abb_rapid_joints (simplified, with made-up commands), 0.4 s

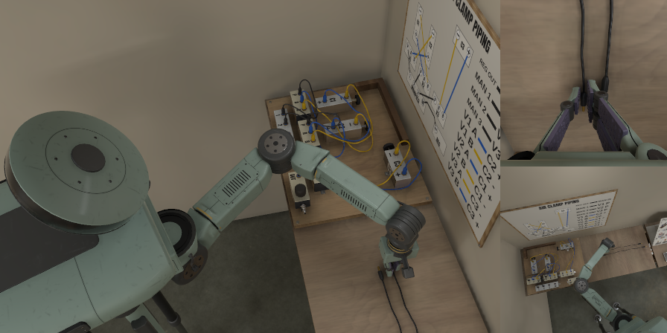R joints -23 100 95 94 82 87 39, 726 -208 20, 1 5 -100, -95 32 0, 11. Torso joints 616. Base. Camera 244 -646 1326, 19 58 -80, 88 -45 -12
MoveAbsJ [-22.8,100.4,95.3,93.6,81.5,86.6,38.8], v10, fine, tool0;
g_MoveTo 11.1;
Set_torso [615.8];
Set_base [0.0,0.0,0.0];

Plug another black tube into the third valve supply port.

MoveAbsJ [-24.1,102.4,92.8,93.9,79.4,88.1,39.1], v80, fine, tool0;
g_MoveTo 0.1;
Set_base [-0.1,0.1,0.0];
